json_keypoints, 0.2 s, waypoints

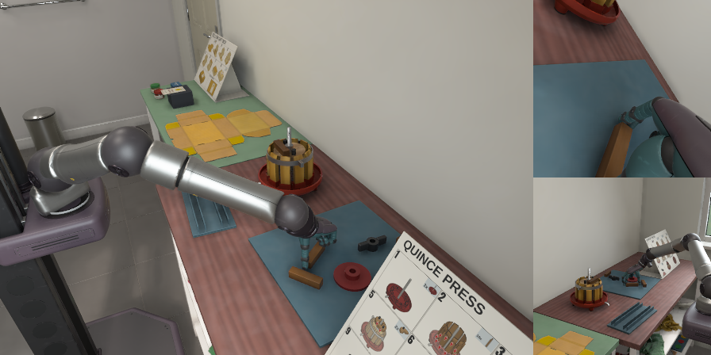R 630 -344 30, 6 -4 -100, 83 56 3, 87, tips 15 -6 125, 23 96 127, 6 95 125, -10 40 66, -22 39 59. Base. Camera 258 -1008 736, 30 79 -53, 92 -38 -5
{"arm": {"points": [623.1, -339.8, 150.0, 586.2, -374.4, 28.7, 674.8, -314.5, 31.8], "thumb": [14.8, -6.4, 124.7], "index": [23.5, 96.0, 127.1], "middle": [6.5, 95.2, 125.3], "ring": [-9.8, 40.1, 65.7], "little": [-21.6, 39.4, 59.1]}, "base": [0.0, 0.0, 0.000]}

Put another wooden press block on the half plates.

{"arm": {"points": [623.1, -339.8, 149.7, 594.1, -369.0, 28.8, 666.7, -320.0, 31.2], "thumb": [14.8, 6.6, 126.7], "index": [23.5, 95.0, 127.1], "middle": [6.5, 89.2, 125.3], "ring": [-9.8, 41.0, 63.0], "little": [-21.5, 39.4, 56.5]}}
